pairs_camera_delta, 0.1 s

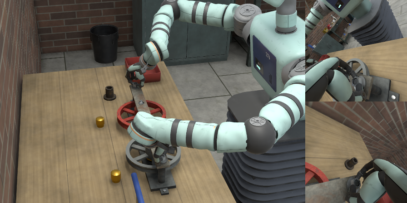R -66 -58 1723, -1 85 53, -75 -36 56, 7, tips 15 25 90, 15 53 92, 6 38 52. L 28 173 1355, -1 84 54, -39 50 -78, 7, tips 15 -26 90, 15 -53 92, 6 -38 53. Base. Camera 970, 0 -85 -53

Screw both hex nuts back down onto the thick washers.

R: position x=+1 y=-1 z=-1 rotation rx=+0.6 ry=+1.6 rz=+1.1 grip=-7 thumb thumb_x=+0 thumb_y=+9 thumb_z=-4 index index_x=+2 index_y=-12 index_z=-6 middle middle_x=+0 middle_y=+0 middle_z=+0 | L: position x=+1 y=+0 z=-1 rotation rx=-0.2 ry=+2.1 rz=+1.2 grip=-7 thumb thumb_x=+1 thumb_y=-10 thumb_z=-4 index index_x=+2 index_y=+12 index_z=-6 middle middle_x=+0 middle_y=+0 middle_z=+0 | base forward=+0 left=+0 turn_left=+0.0
